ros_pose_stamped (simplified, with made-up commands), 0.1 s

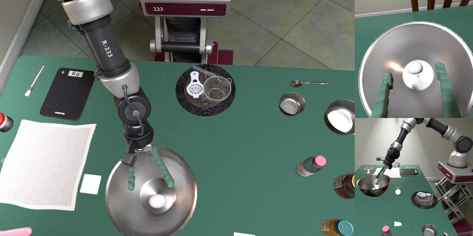R 721 -1 879, 55 9 -83, 17 -99 0, 95. Camera 802 151 1576, -38 -14 -92, -12 99 -9
pose: {position: {x: 0.7210, y: -0.0014, z: 0.8787}, orientation: {x: -0.954, y: -0.079, z: -0.289, w: 0.025}}
gripper: {position: 0.0946}

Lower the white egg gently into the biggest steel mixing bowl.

pose: {position: {x: 0.6997, y: -0.0063, z: 0.9192}, orientation: {x: -0.945, y: -0.078, z: -0.315, w: 0.032}}
